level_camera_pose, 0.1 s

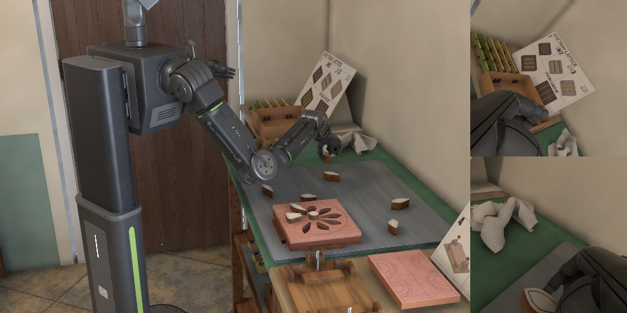R 292 732 1807, -14 93 33, 91 0 41, 11, tips 13 22 104, 13 54 105, 5 37 56, -8 34 51, -18 34 45. L -40 488 2070, 90 15 -40, -34 -33 -88, 81, tips 13 10 103, 18 -89 104, 3 -89 105, -11 -90 102, -24 -88 86. Base. Camera 811, -1 38 93, 100 3 0
R573683702486593533591500541011t500500500i500500500m500500500r500500500l500500500 L490622768590515460466467412081t500500500i500500500m500500500r500500500l500500500 B500500500

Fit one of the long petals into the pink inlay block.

R570677683494593536599500517000t501510498i501491497m500500498r500500499l500500499 L490622768590515460466468412081
